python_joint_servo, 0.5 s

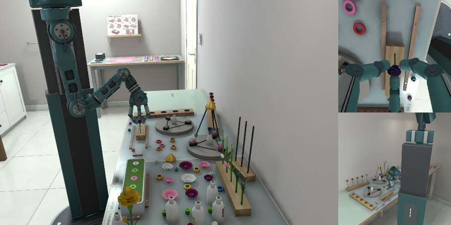R joints -90 -4 128 -29 -95 -142, 130 296 103, 0 0 -100, -74 -67 0, 21, tips 0 -18 152, 16 9 152, -17 10 152. Torso joints 724. Base. Camera 1307 -66 620, -85 38 -36, 42 91 -3
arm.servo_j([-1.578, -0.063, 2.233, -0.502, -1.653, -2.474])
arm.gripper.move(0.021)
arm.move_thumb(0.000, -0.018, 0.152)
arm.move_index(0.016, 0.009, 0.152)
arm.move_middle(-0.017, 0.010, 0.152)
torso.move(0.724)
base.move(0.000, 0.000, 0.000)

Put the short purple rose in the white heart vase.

arm.servo_j([-1.582, 0.019, 2.332, -0.518, -1.813, -2.561])
arm.gripper.move(0.006)
arm.move_thumb(0.000, -0.015, 0.151)
arm.move_index(0.012, 0.007, 0.150)
arm.move_middle(-0.014, 0.008, 0.150)
